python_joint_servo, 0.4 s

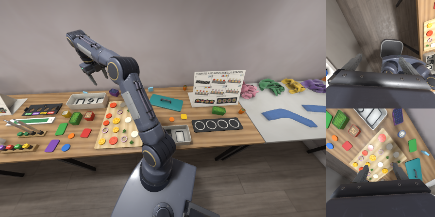R joints 20 38 7 40 -24 96 -4, 550 -464 1100, 0 0 -100, -26 -97 0, 71. L joints 68 -14 65 81 -8 103 -5, 335 270 1249, 0 0 -100, 0 -100 0, 110. Torso joints 517. Base. Head -70 52. Camera -2 -72 1524, 21 -58 -79, -94 -34 0
right.servo_j([0.357, 0.668, 0.115, 0.692, -0.410, 1.679, -0.074])
right.gripper.move(0.071)
left.servo_j([1.187, -0.237, 1.142, 1.421, -0.137, 1.799, -0.087])
left.gripper.move(0.110)
torso.move(0.517)
base.move(0.000, 0.000, 0.000)
head.move(-1.224, 0.907)

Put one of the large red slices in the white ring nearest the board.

right.servo_j([0.407, 0.878, 0.089, 0.583, -0.394, 1.554, -0.032])
head.move(-1.222, 0.906)
